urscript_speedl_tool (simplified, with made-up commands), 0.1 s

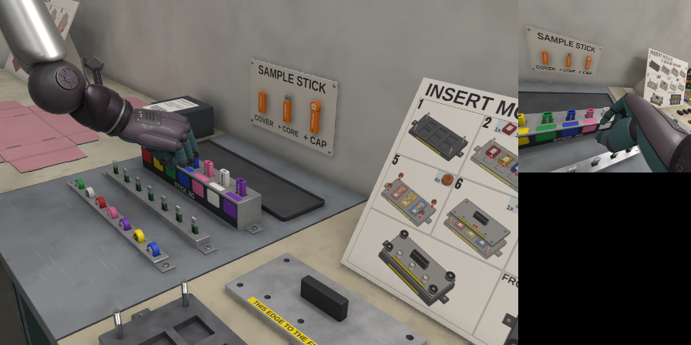R -131 347 787, 19 91 38, 97 -23 6, 5, tips 15 32 124, 16 61 126, 6 44 75, -10 40 66, -22 39 59. Base. Camera 447, 0 42 91, 100 -1 0

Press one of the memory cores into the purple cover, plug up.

speedl(in_tool([-0.107, 0.010, 0.014, 0.31, -0.32, -0.53]), a=5)
rq_move(243)
set_thumb([0.000, 0.000, 0.000])
set_index([0.000, 0.000, 0.000])
set_middle([0.000, 0.000, 0.000])
set_ring([0.000, 0.000, 0.000])
set_little([0.000, 0.000, 0.000])
set_base([0.000, 0.000, 0.00])
